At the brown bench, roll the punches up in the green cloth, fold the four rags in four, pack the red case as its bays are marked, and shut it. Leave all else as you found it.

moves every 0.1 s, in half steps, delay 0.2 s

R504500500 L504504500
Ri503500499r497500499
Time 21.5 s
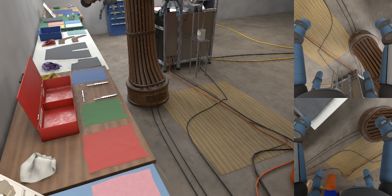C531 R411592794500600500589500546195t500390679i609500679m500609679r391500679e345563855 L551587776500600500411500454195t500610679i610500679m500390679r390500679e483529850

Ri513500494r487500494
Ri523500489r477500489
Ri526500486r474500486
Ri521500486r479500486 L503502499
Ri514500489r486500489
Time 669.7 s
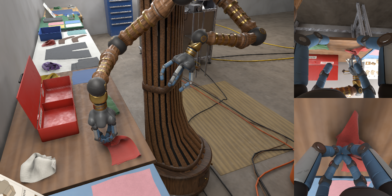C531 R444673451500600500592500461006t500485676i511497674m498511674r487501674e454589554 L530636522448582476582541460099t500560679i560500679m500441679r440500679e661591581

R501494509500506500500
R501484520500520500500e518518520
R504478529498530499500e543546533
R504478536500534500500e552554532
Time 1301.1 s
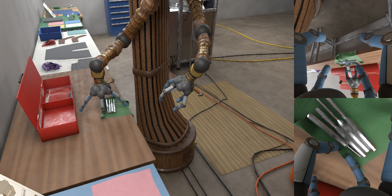C531 R426682533500600500518500402038t500470677i639500663m500527676r362500665e454605633 L528666526445582515537540416119t500570679i570500679m500431679r431500679e588592617

Rt500507497i496500504m500489495r503500502
Rt500513494i493500506m500480490r507500506
Rt500512494i492500506m500482491r508500506
Rt500511495i492500506m500485492r508500506
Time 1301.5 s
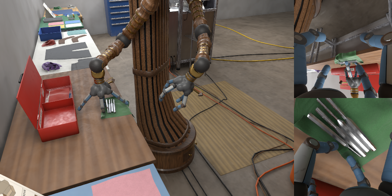C531 R426682533500600500518500402032t500473676i643500660m500525675r358500660e454605633 L528666526445582515537540416119t500570679i570500679m500431679r431500679e588592617

Rt500489506i503500497m500515509r493500494
Rt500488507i509500493m500515510r491500493
Rt500490506m500517509r491500493
Rt500500502m500506503
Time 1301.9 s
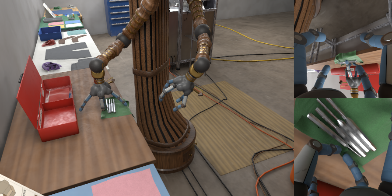C531 R426682533500600500518500402022t500476675i638500664m500518673r360500662e454605633 L528666526445582515537540416119t500570679i570500679m500431679r431500679e588592617

Rt500506500m500496500r501500501
Rt500508498i495500504m500490497r507500506
Rt500509497i491500508m500487495r507500506
Rt500509496m500486493r508500506
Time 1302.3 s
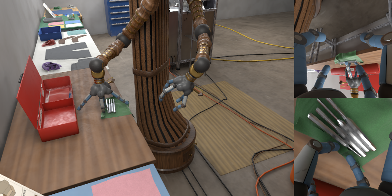C531 R426682533500600500517500402029t500476678i646500658m500524678r355500658e454605633 L528666526445582515537540416119t500570679i570500679m500431679r431500679e588592617

Rt500510495i492500506m500486492r508500506
Rt500506497i492500506m500491496r508500506
Rt500491505i502500498m500513508r494500495
Rt500492505i511500491m500512507r489500491
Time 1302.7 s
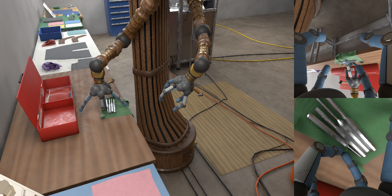C531 R426682533500600500518500402003t500486673i637500666m500509671r364500665e454605633 L528666526445582515537540416119t500570679i570500679m500431679r431500679e588592617

Rt500492505i510500492m500513507r488500490
Rt500496502i508500493
Rr497500498
Rt500496502
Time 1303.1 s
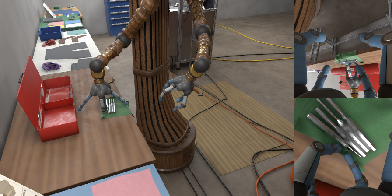C531 R426682533500600500518500402019t500481677i642500661m500519677r357500660e454605633 L528666526445582515537540416119t500570679i570500679m500431679r431500679e588592617

Rm500502501
Rt500496502
R499500502t500495502m500504502
R499496502
R501492503t500495501m500505501
R501490503t500495500m500504500
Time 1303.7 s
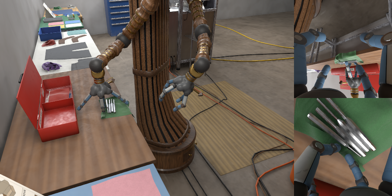C531 R426681533500600500518500402024t500478679i646500658m500522679r354500657e454605633 L528666526445582515537540416119t500570679i570500679m500431679r431500679e588592617

R499490502t500500499m500501499
R499492502t500500499m500502499
hold
Rt500498500m500503500
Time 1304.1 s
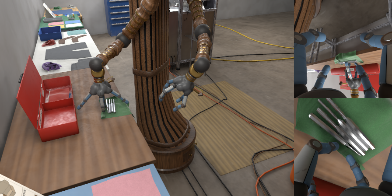C531 R426680533500600500517500402034t500472679i646500658m500526679r354500657e454605634 L528666526445582515537540416119t500570679i570500679m500431679r431500679e588592617

hold
Rt500496500m500504500
Rm500503500
hold
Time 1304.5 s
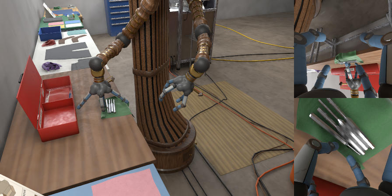C531 R426679533500600500518500402037t500471679i646500658m500528679r354500657e454605634 L528666526445582515537540416119t500570679i570500679m500431679r431500679e588592617

Rt500498500m500502500
Rt500497500m500503500
Rt500498500m500502500
Rt500497500m500504500
hold
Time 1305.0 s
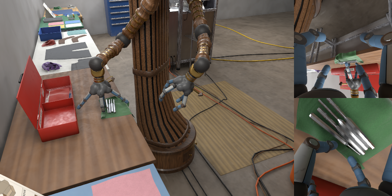C531 R426680533500600500518500402046t500467679i646500658m500533679r354500657e454605634 L528666526445582515537540416119t500570679i570500679m500431679r431500679e588592617

hold
hold
R499500502
R499504502
R501506503
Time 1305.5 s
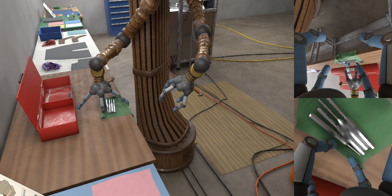C531 R426680533500600500518500402051t500465679i646500658m500536679r354500657e454605634 L528666526445582515537540416119t500570679i570500679m500431679r431500679e588592617

R501506503
R501506503
R499506502
R499506502
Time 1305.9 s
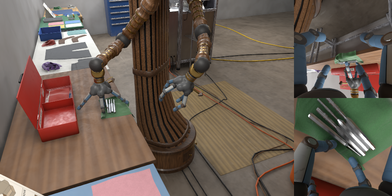C531 R426681533500600500518500402052t500465679i646500658m500536679r354500657e454605633 L528666526445582515537540416119t500570679i570500679m500431679r431500679e588592617

R501506503
R501506503t500501501m500499501
Rt500501500m500498500
Rt500507497i495500504m500489496r503500503
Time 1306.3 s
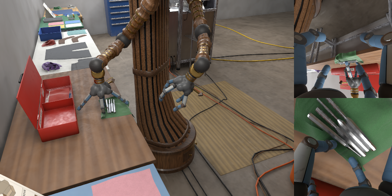C531 R426682533500600500518500402051t500465678i646500658m500536678r354500657e454605633 L528666526445582515537540416119t500570679i570500679m500431679r431500679e588592617

R499508502t500513495i492500506m500481492r507500506
Rt500510496i492500506m500485494r508500507
Rt500504499i492500506m500493498r508500506
Rt500488505i506500496m500514506r495500495
